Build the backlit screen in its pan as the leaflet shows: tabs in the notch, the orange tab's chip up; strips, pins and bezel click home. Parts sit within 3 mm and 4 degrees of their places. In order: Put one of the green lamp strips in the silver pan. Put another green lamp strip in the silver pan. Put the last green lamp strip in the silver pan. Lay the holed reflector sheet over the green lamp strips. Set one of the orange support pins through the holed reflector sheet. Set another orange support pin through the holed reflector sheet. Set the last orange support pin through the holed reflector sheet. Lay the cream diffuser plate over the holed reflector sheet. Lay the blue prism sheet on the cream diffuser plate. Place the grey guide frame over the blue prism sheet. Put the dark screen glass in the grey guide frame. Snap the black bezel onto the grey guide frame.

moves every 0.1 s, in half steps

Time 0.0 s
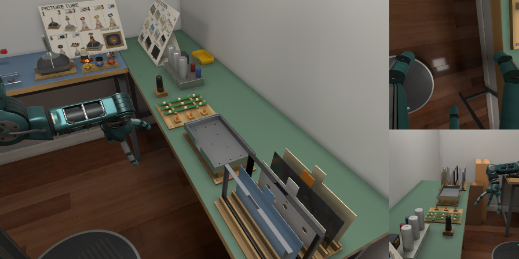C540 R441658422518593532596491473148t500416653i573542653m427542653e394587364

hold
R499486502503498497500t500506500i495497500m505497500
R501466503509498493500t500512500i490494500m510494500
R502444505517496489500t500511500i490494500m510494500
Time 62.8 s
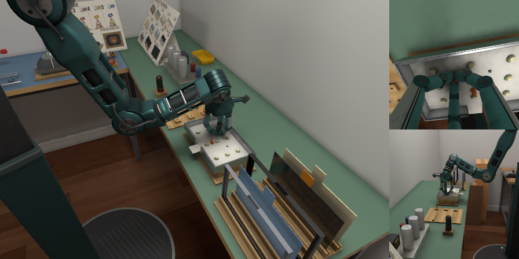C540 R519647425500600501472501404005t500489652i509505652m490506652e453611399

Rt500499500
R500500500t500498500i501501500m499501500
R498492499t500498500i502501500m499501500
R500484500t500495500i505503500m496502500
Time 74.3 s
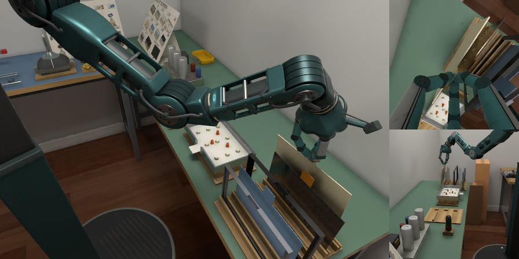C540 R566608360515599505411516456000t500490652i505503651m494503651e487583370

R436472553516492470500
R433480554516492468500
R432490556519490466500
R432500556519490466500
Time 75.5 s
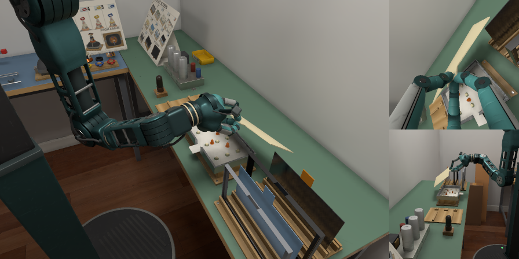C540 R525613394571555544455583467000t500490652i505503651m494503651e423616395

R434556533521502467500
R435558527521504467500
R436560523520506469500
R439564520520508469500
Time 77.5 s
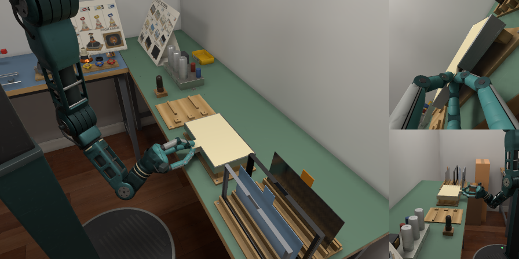C540 R496647405590494543505600504000t500490652i505503651m494503651e412615402

hold
Rt500516491i482489486m518490487
Rt500505497i493496496m506496496
Rt500499500i501500500m499500500
Rt500499500i501501500
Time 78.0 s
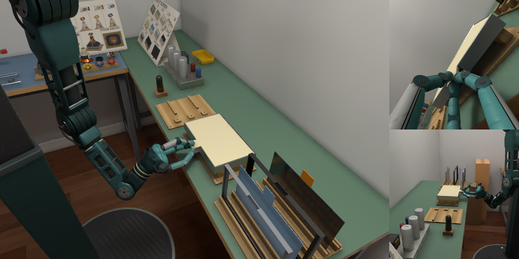C540 R496646405590493543506600504002t500488652i506504652m493504651e412615402

Rt500499500i502501500m499501500
Rt500499500i502501500m498501500
Rt500497500i503502500m498501500
R502502501t500497499i504502500
Rt500498499m498501500
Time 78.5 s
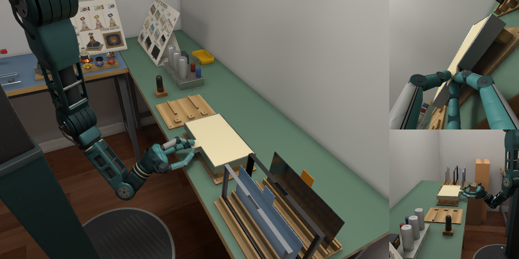C540 R496646405590493543506600504006t500485652i507504650m492505651e412615402

Rt500501500i504502501
R500502500499500502500t500502500i504503501m497502500
R492500493497500508500i505503502
R482496485493500514500t500499500i507504502m496503501
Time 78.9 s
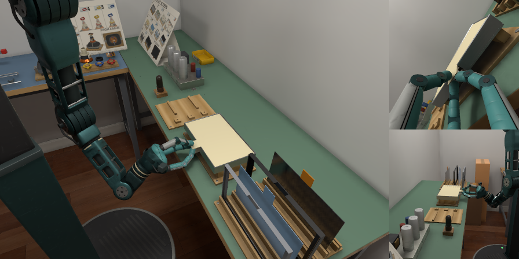C540 R494647404590497544502600502009t500486652i511506651m489506651e411615404

R480486473490498522500i507504502
R486478463488498527500t500498500i503501501m498501501
R499470451486498531500
R513464443484498532500i499499500m499501501
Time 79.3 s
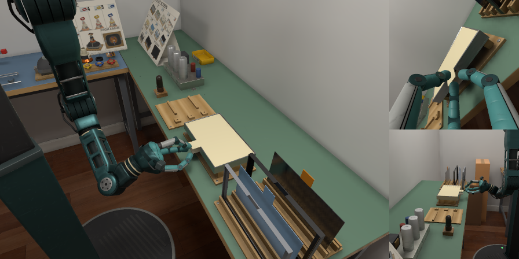C540 R493642395587520544482598492015t500484652i515509653m487508652e411612416

R520458439484498532500
R521454437484498532500
R523452438484498532500
R525454439484500532500
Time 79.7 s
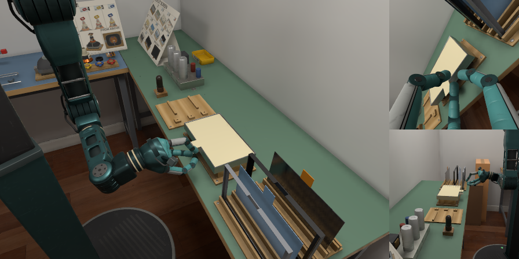C540 R497633382579546541459589480015t500484652i514508652m486508652e414613413

R527456440483500534500
R529456440483500534500
R532458442486498533500
R534460444486498533500
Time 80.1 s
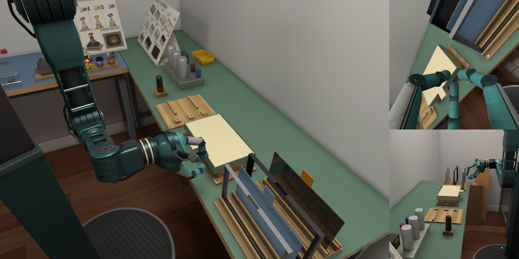C540 R503625369564569535439573469015t500484652i514508652m486508652e421616400

R537462446484500532500
R541464447484502532500
R547468449483502534500
R552472453483502534500
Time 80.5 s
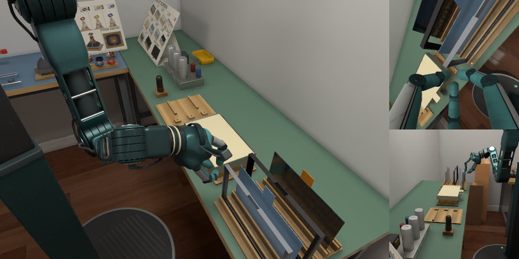C540 R512619357544586525423551462015t500484652i514508652m486508652e435614381

R557474455484502532500
R564478455482502532500
R570480456482502532500
R572482456482504532500
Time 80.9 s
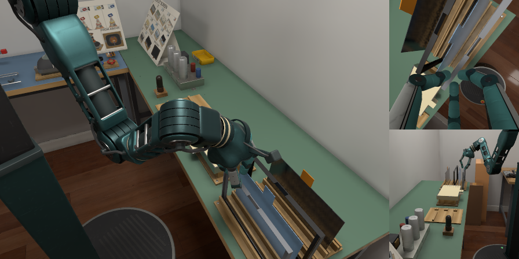C540 R525614348523597513413526458015t500484652i514508652m486508652e454605367

R573486459482504532500
R570490462483502530500
R559492468487502525500
R546496474489502517500
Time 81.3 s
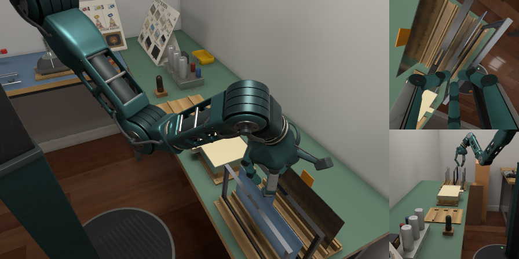C540 R538613340502600502409503459015t500484652i514508652m486508652e473592362

R525498486
hold
R498500499498500499500
hold
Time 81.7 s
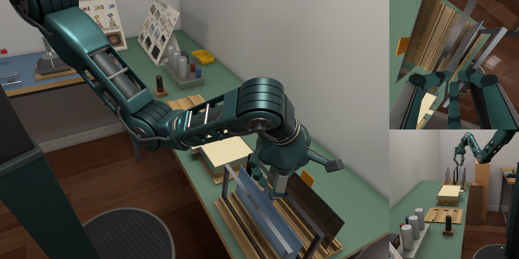C540 R540612338500600500409500459015t500484652i514508652m486508652e476589361

hold
R501510503
R499518502
R497524501
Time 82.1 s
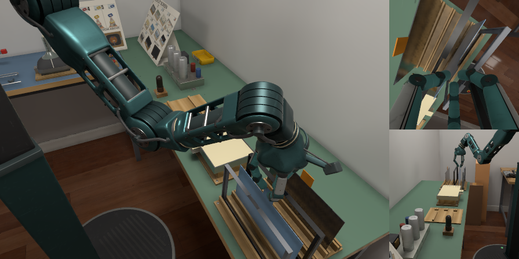C540 R540615339500600500409500459015t500484652i514508652m486508652e476590362

R498524499t500502500i498499500m502499500
R500518500t500504500i496498500m504498500
R502512501
Rt500504500i496498500m504498500
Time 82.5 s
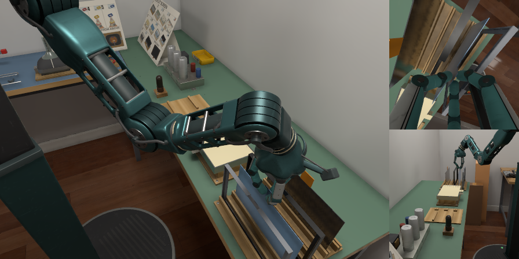C540 R540619339500600500409500459008t500488652i511506652m489506652e475591363

Rt500504500i496498500m504498500
R500498500i496498500m504498500
R500496500t500499500i495497500m504497500
Ri495497500m500500499
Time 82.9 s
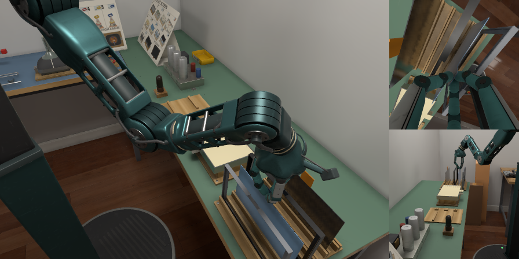C540 R540618339500600500409500459003t500488653i508505653m492504653e475591363

R500496500t500505498i494497497m506497497
R499490502t500514493i485491489m515491489
R499482504501502498500t500521489i477487481m524486482
R492470510504500495500t500521487i475486479m525486480
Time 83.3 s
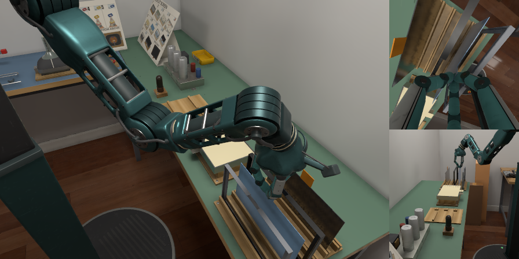C540 R540616339501600500409501459000t500491652i506503652m494503651e475591362

R482458519508500495500
R465448536514498490500
R453446553518498487500
R441454566518496487500
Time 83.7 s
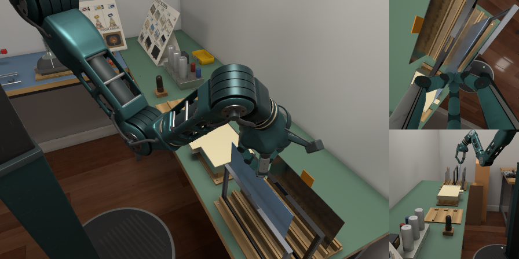C540 R533605348509599510410512459000t500491652i505503652m494503651e472593362

R435464576519496488500
R431474581519496490500
R431482583517494489500
R429488582518492487500
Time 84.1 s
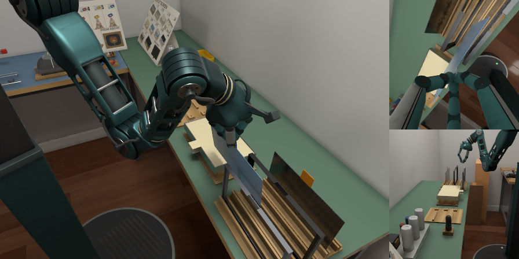C540 R519600365518596522413526458000t500491652i505503652m494503651e463601367

R425496581518492487500
R426504573517490483500
R427510565517490477500
R436518553519492471500
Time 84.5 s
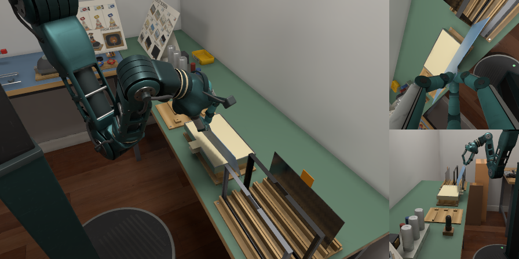C540 R503600380530589535421543456000t500491652i505503652m494503651e447610375

R446524542520492469500
R458530532518494468500
R469536525516498468500
R480540520515500465500
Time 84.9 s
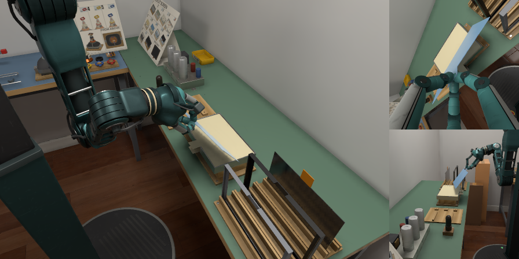C540 R496607387548574546436566461000t500491652i505503652m494503651e426616392

R486544516515502465500
R488546515514504467500
R490548515514506467500
R493548519514508467500
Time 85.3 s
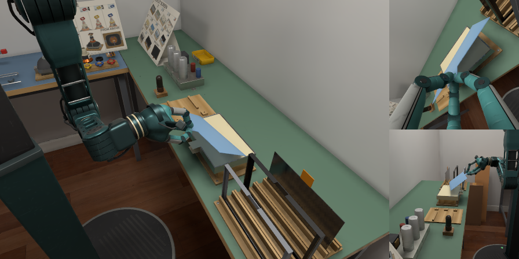C540 R494616390567554551454584472000t500491652i505503652m494503651e415614409

R495552519514508467500
R494554523514510467500
R493556525514512467500
R494556528514512469500
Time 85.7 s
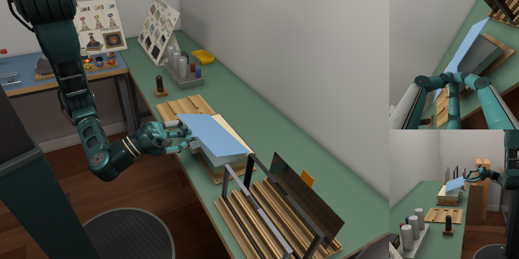C540 R493627395581530550474595485000t500491652i505503652m494503651e410611419

R496558528514512469500
R495558530514514469500
R493556530515514471500
R495548524512512479500
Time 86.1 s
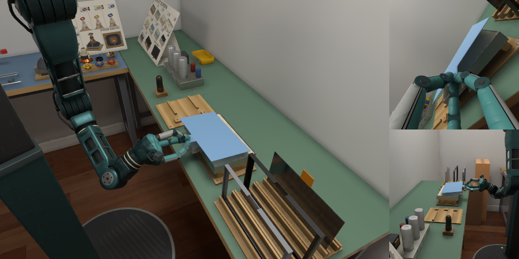C540 R492638402590506544495600498000t500491652i505503652m494503651e406611417

R497536518507510486500
R498520510503506491500
hold
hold
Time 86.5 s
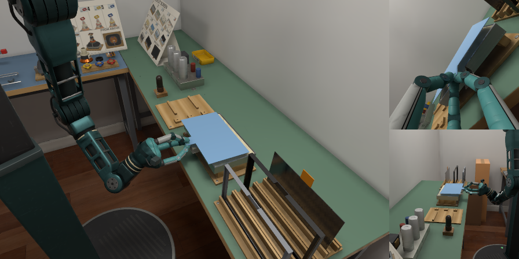C540 R491641403592499540501600500000t500491652i505503652m494503651e405612412

R500500500499498502500
R500500500
R500500500500500500500
hold
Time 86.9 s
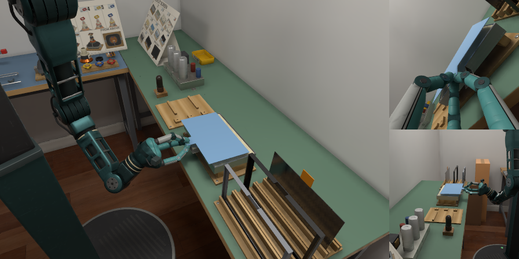C540 R491641403591500541500600500000t500491652i505503652m494503651e405612413

hold
R500504500501500498500
R501508498501498496500
R501512498
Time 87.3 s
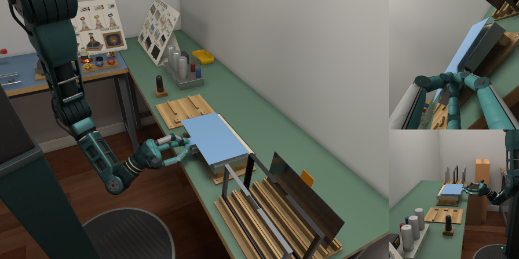C540 R492642403591498541502600501000t500491652i505503652m494503651e406613411

R501514496503498499500
R501512498503498499500
R500510500501498498500
R499508502
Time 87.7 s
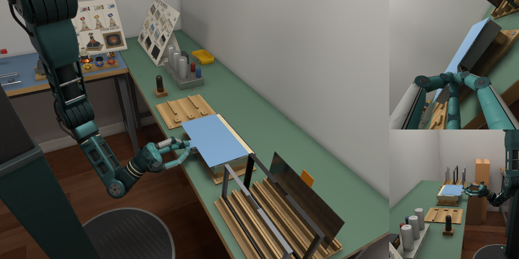C540 R491645403591497542503600502000t500491652i505503652m494503651e409614409

R500508500t500515491i482489486m519489486
Rt500505497i493496496m507496496
Rt500499500i501500500m499500500
Rt500499500
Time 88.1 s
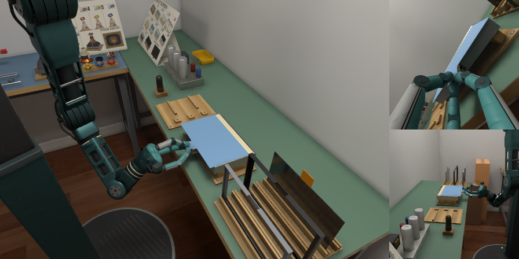C540 R492646403590497542502600502001t500489652i507504652m493504652e410614408

Rt500499500i501501500m499501500
Rt500499499i502501499m498501499
Rt500495500i506503500m495503500
Rt500493500i507504500m494504501
Rt500495500
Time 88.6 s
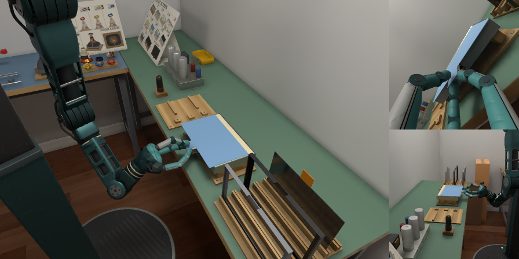C540 R492646403590497542502600502014t500483652i513507652m488507652e410614408

Rt500499500
hold
R498500499499500502500
R496500499499500504500
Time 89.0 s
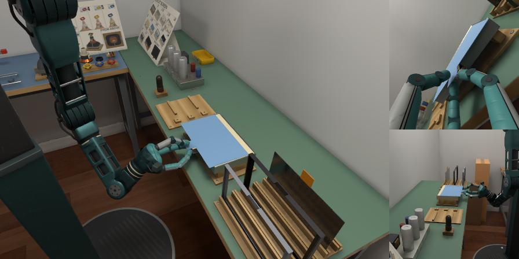C540 R491646403590498543502600501016t500483652i515508652m486508652e410614409

R491500497494502511500
R483498494491502518500
R479498494488502526500
R479500492487502529500
